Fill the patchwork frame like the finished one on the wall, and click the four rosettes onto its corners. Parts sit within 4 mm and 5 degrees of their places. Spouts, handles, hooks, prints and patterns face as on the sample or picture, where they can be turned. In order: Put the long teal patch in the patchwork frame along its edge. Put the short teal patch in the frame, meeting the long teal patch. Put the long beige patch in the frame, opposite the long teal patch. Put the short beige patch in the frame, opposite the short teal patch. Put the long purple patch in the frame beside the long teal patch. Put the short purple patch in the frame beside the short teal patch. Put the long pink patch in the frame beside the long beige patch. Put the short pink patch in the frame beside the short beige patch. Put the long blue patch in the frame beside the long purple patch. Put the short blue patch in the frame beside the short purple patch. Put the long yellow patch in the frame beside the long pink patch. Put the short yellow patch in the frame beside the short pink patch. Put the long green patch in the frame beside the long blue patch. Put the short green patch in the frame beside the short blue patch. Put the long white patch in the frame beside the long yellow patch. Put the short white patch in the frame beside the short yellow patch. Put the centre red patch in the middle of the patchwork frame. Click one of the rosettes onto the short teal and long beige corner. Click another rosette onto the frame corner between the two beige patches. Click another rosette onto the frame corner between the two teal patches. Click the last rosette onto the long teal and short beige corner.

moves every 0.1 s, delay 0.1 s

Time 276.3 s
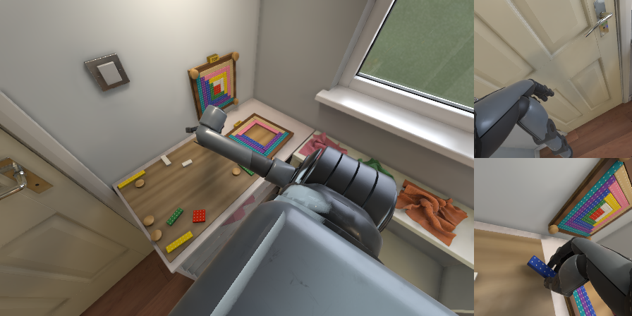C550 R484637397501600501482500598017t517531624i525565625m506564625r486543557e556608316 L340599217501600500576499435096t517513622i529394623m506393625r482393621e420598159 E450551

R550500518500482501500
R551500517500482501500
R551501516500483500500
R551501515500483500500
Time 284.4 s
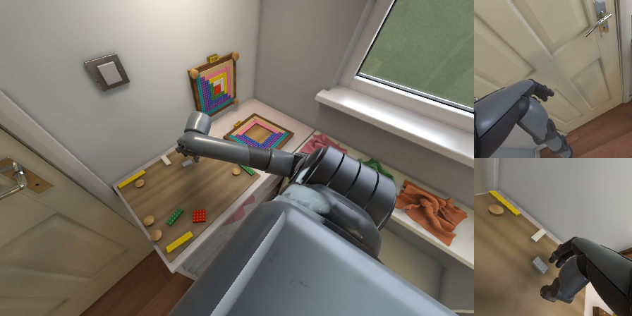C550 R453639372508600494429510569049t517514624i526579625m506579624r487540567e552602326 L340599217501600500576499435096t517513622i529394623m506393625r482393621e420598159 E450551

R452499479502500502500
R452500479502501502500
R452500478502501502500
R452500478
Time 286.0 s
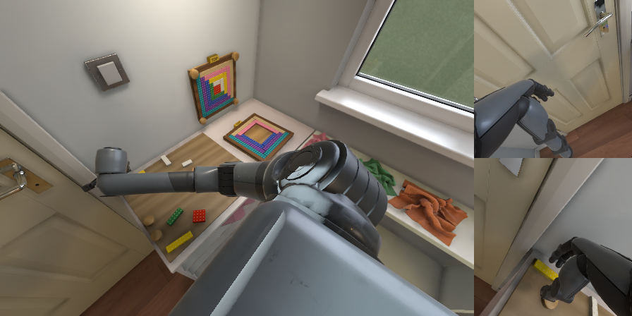C550 R394644348501600500430501571049t517514624i526579625m506579624r487540567e500602319 L340599217501600500576499435096t517513622i529394623m506393625r482393621e420598159 E450551

hold
hold
R499503502
R497505503
R496506502
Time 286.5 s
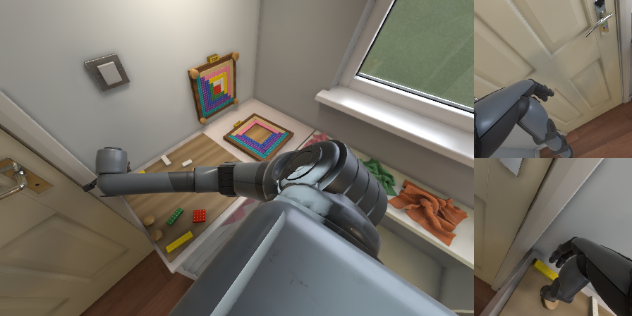C550 R394645348501600500430501571049t517514624i526579625m506579624r487540567e500602319 L340599217501600500576499435096t517513622i529394623m506393625r482393621e420598159 E450551

R498507501500501501500
R499509500
R500511500500500500500
R501509500
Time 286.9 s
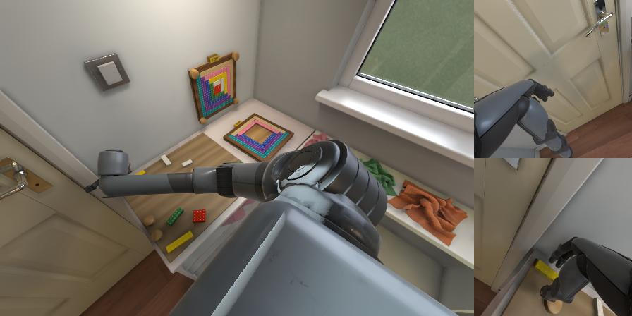C550 R393648349500600500431500572049t517514624i526579625m506579624r487540567e499602318 L340599217501600500576499435096t517513622i529394623m506393625r482393621e420598159 E450551

R500506500t500504500i500496500m500497500
R500503500t500506500i499494500m500495500
R500501500
Rt500505500i499494500m500495501
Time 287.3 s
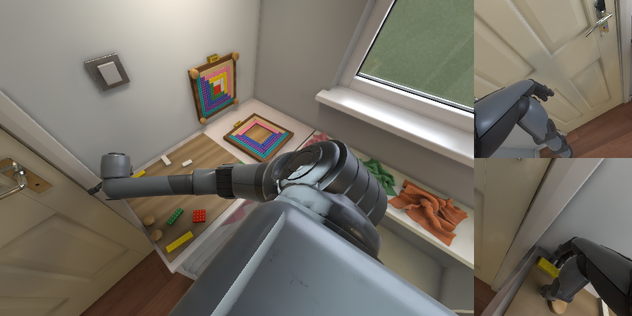C550 R393651349501600500430500572041t517518624i526575625m506576624r487540567e499603318 L340599217501600500576499435096t517513622i529394623m506393625r482393621e420598159 E450551

Rt500504500i499493500m500495501
R500500500t500504500i499493500m500495500
Rt500504500i499493500m500494500
Rt500505500i499493500m500494500
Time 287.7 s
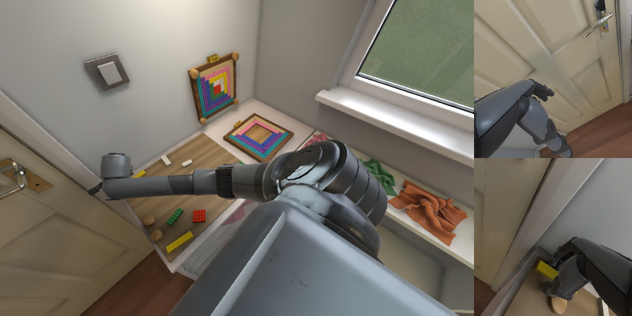C550 R393651349501600500430500572030t517522624i525567625m506570625r487540567e499603318 L340599217501600500576499435096t517513622i529394623m506393625r482393621e420598159 E450551

Rt500505500i499493500m500494500
Rt500505500i499493500m500494500
Rt500505499i499493499m500494499
Rt500502499i500497499m500498499
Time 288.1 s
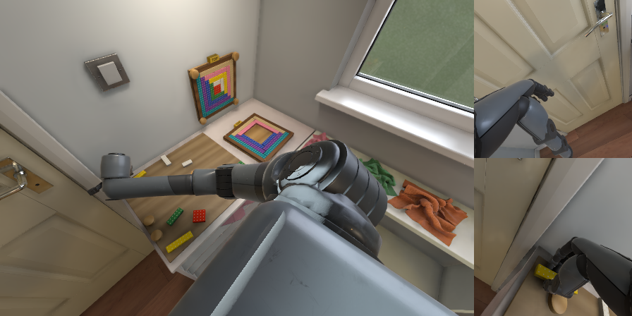C550 R393651349501600500430500572020t517526624i525561626m506564625r487540567e499603318 L340599217501600500576499435096t517513622i529394623m506393625r482393621e420598159 E450551

Rt501507498i500496498m500498498r500500499
Rt501512497i500495498m500497498r500500497
Rt501513497i500494498m500496498
R500498500r500500497
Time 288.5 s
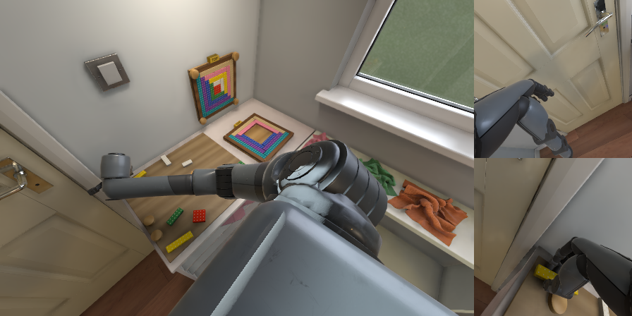C550 R393651349501600500430500572018t516527623i525560625m506563624r487540565e499603318 L340599217501600500576499435096t517513622i529394623m506393625r482393621e420598159 E450551

R500490500i499493498r500500497
R502481501500501500500r500500497
R507477503500508500500
R514478504500515500500r500500497
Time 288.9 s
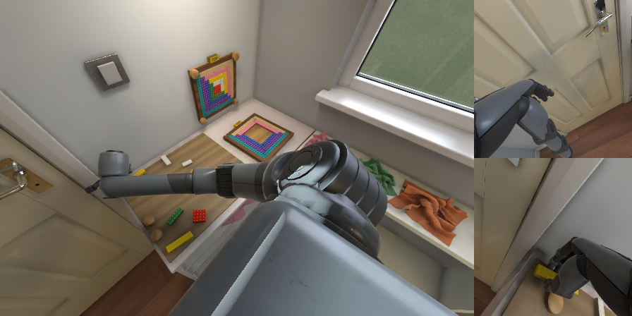C550 R393647349501600500431500572018t516527623i525560625m506563624r487541562e499602318 L340599217501600500576499435096t517513622i529394623m506393625r482393621e420598159 E450551

R520483506500518500500e507503501
R524489508500519500500
R527493509500519500500r500501498
R528495509500519499500
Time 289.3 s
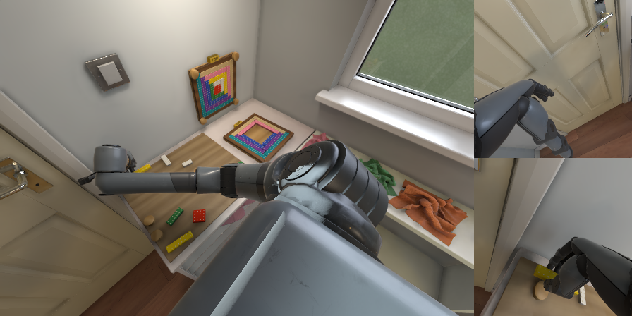C550 R402639352500600500454500589018t516527623i525560625m506563624r487541559e503605318 L340599217501600500576499435096t517513622i529394623m506393625r482393621e420598159 E450551

R529497510501519499500
R528498509501519499500m500496499r500501499
R528499510500519499500
R528500509500519500500
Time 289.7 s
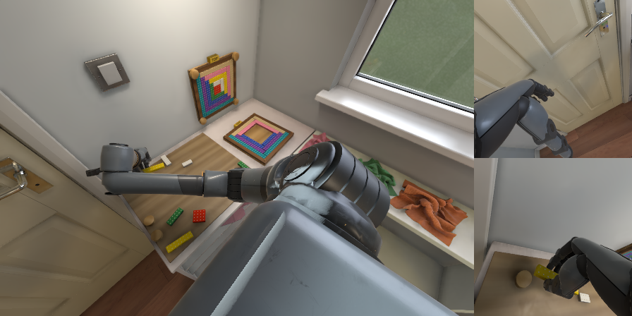C550 R415637356501600500481500598018t516527623i525560625m506563624r487542557e507608316 L340599217501600500576499435096t517513622i529394623m506393625r482393621e420598159 E450551

R528499510500519500500
R528500510500519499500
R528500510500519499500
R527501510500519499500e506503499
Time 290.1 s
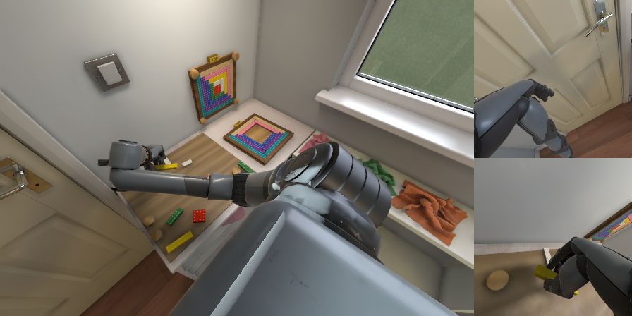C550 R427637360501600500510500600018t516527623i525560625m506563625r487542557e510610314 L340599217501600500576499435096t517513622i529394623m506393625r482393621e420598159 E450551

R527500511500519500500
R528500512500519500500
R527500511500518499500
R527499511500518499500
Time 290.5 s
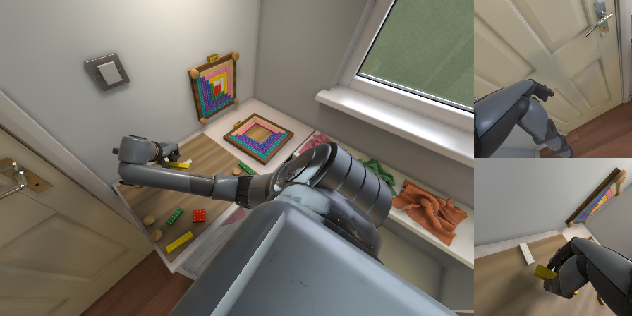C550 R440637364500600500538500593018t516527623i525560625m506563625r487542557e513611313 L340599217501600500576499435096t517513622i529394623m506393625r482393621e420598159 E450551

R527500512500519499500
R526500513500519500500e495504487
R526499513500519500500e487506476
R527500513500518499500e485505475
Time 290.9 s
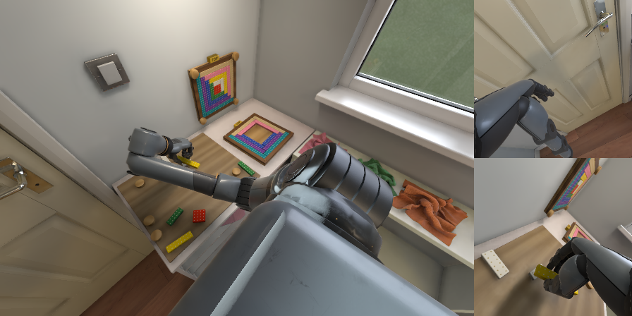C550 R451637369500600499562501578018t516527623i525560625m506563625r487542557e511613307 L340599217501600500576499435096t517513622i529394623m506393625r482393621e420598159 E450551

R529501514500515499500e493503485
R533501517501510499500e505503495
R539500522501505500500t503511498r500501499
R545500527
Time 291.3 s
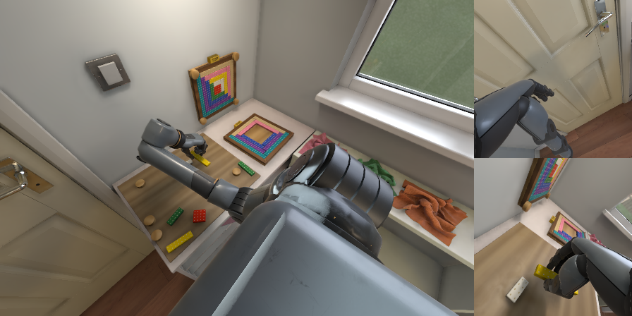C550 R465638376501600499576500565018t516527623i525560625m506563625r487542557e513615304 L340599217501600500576499435096t517513622i529394623m506393625r482393621e420598159 E450551

R547500529
R547500530500500499500
R546500531
R545500533t501512497
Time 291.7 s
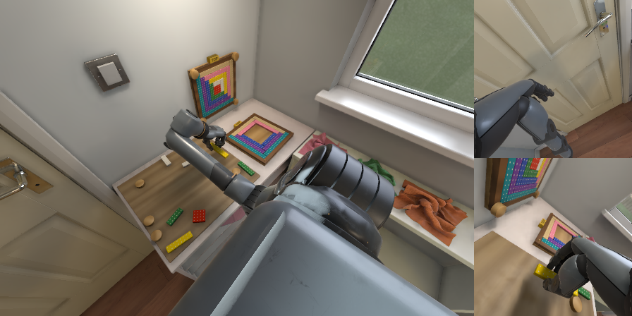C550 R486638388501600499577500564018t518527624i525560625m506563624r486543556e523616307 L340599217501600500576499435096t517513622i529394623m506393625r482393621e420598159 E450551

R544500535e523496515
R543500536e522494517
R543500536e519493517
R542501536e516491516
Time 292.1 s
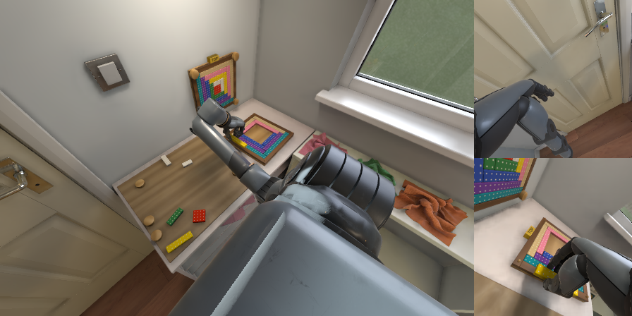C550 R505637403501600499577500564017t517527624i525560625m506563625r486543556e532613314 L340599217501600500576499435096t517513622i529394623m506393625r482393621e420598159 E450551

R541501538e514489518
R540502538e512487519
R537505536t500511497e510487519
R533509532e508488517
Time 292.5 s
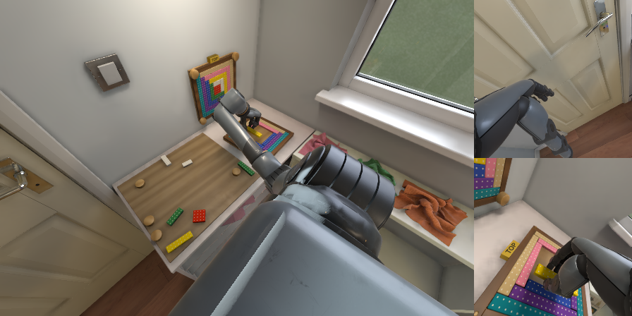C550 R524638419501600499577500564017t517527624i525560625m506563625r486543556e538608322 L340599217501600500576499435096t517513622i529394623m506393625r482393621e420598159 E450551

R521513521
R509515509
R502512502
hold
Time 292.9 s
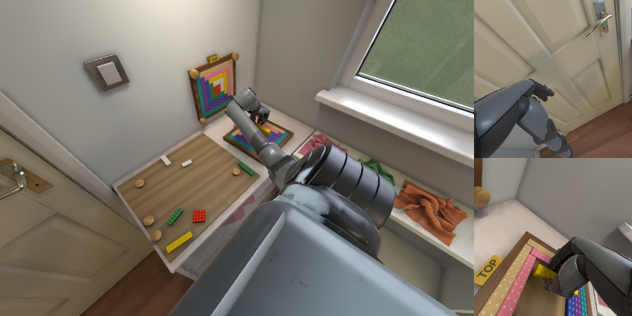C550 R532644426501600499577500564017t516527624i525560625m506563625r486543556e539606324 L340599217501600500576499435096t517513622i529394623m506393625r482393621e420598159 E450551

R499502500
hold
hold
hold
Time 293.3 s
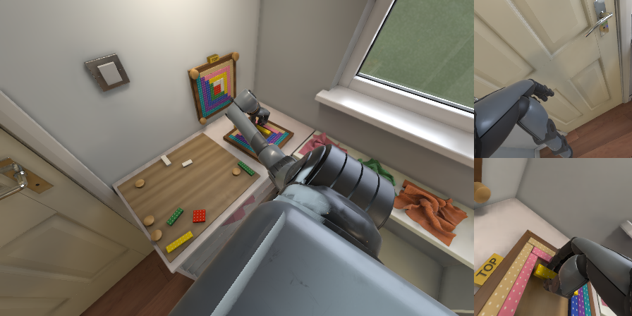C550 R531645426501600500577499564017t516527624i525560625m506563625r486543556e539606324 L340599217501600500576499435096t517513622i529394623m506393625r482393621e420598159 E450551

R500504499500500501500
R500508499500499502500
R500509499
R500507500
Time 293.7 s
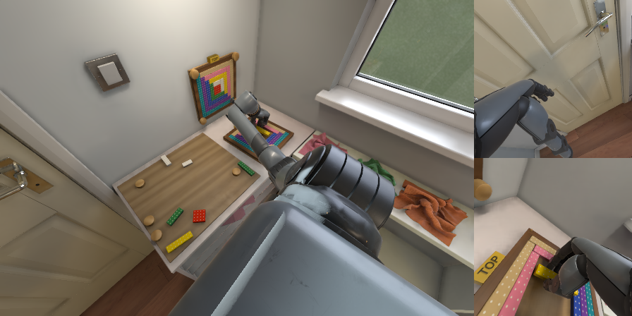C550 R531647426499600500576501565017t516527624i525560625m506563625r486543556e539607324 L340599217501600500576499435096t517513622i529394623m506393625r482393621e420598159 E450551

R500506500
R499506500
R500505500
R500503500t501508498i500494498m500497499
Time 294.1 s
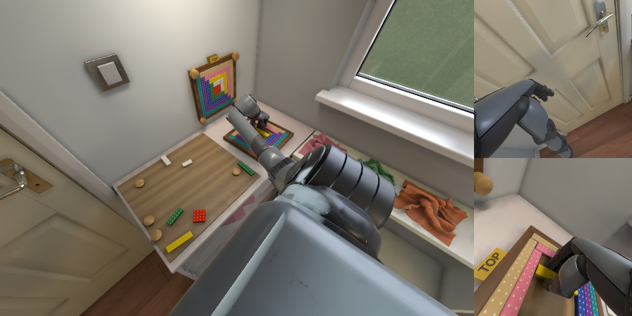C550 R531650426500600500576501565017t516527624i525560625m506563625r486543556e539607323 L340599217501600500576499435096t517513622i529394623m506393625r482393621e420598159 E450551

Rt500503500i500498500m500499500
Rt500499500i500501500m500501500
Rt500499500i500502500m500502500
Rt500498500i500502500m500502500
Rt500498500i500503500m500503500
Rt500497500i500503500m500503500
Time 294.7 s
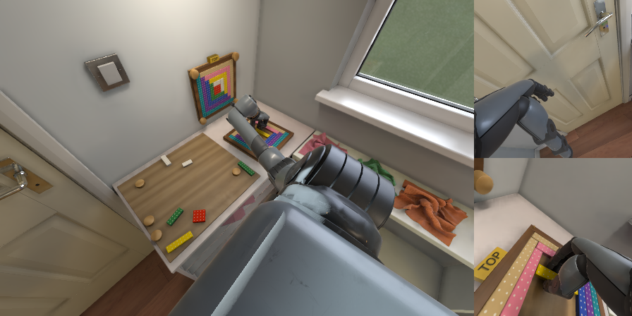C550 R531650426500600500576501565023t516525624i525562625m506565625r486543556e539607323 L340599217501600500576499435096t517513622i529394623m506393625r482393621e420598159 E450551

Rt500498500i500504500r500499502
Rt500501500i501505500r500498504
Rr500498506
R501500499501500499500r500498506
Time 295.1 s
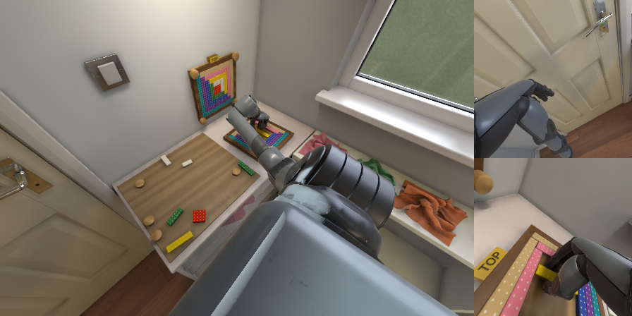C550 R531650426500600500576501565027t516524624i525567625m506568625r487542559e539607323 L340599217501600500576499435096t517513622i529394623m506393625r482393621e420598159 E450551

R503498496506496495500r500499506
R505497492511493490500i500500499
R507497490513492487500r500500503
R507497491512492488500
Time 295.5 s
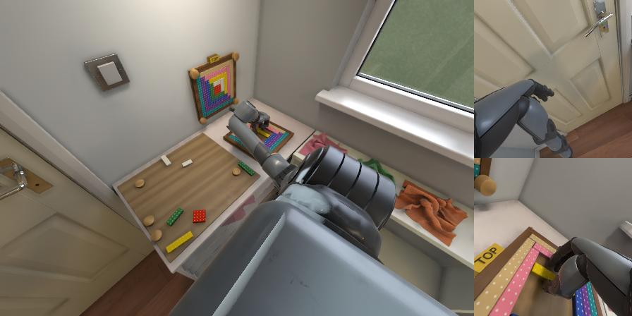C550 R534649424512598513569482570027t516525624i525568625m506568625r487540566e545611317 L340599217501600500576499435096t517513622i529394623m506393625r482393621e420598159 E450551

R505498496507495492500
R504500501
R504500505
R505500506
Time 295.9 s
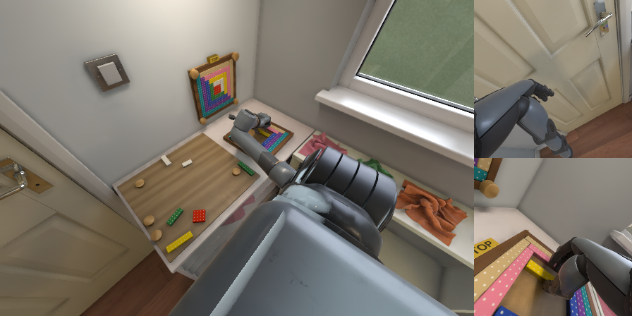C550 R536648424519596520564473571027t516525624i525568624m506568625r487540566e548611314 L340599217501600500576499435096t517513622i529394623m506393625r482393621e420598159 E450551

R506500507
R507500507
R507500507
R506500507
